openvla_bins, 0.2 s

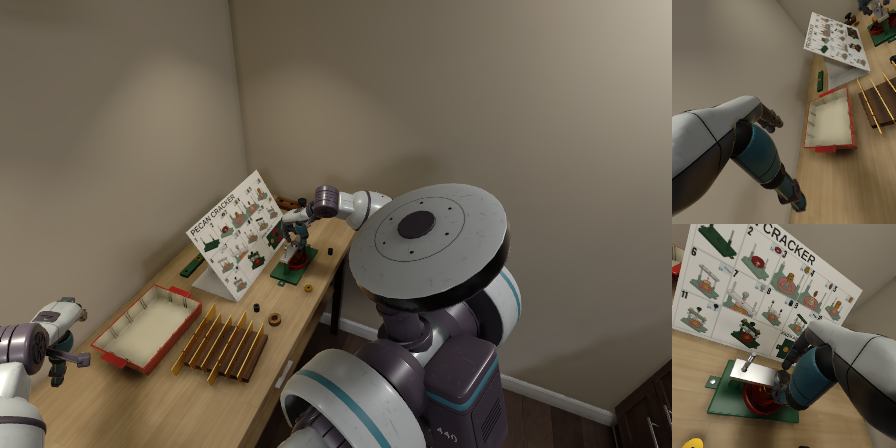R -152 64 1332, -7 78 62, -81 -41 42, 19, tips 21 31 153, 23 86 155, 9 54 86. L -581 263 787, -34 67 66, 17 73 -66, 119, tips 21 14 152, 30 -130 154, 6 -130 154. Base. Camera 1011, 6 -78 -63

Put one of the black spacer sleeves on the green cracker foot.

128 128 128 128 128 128 41 128 128 128 128 128 128 128 128 130 128 128 128 128 128 128 255 128 128 128 128 128 128 128 128 128 128 128 128
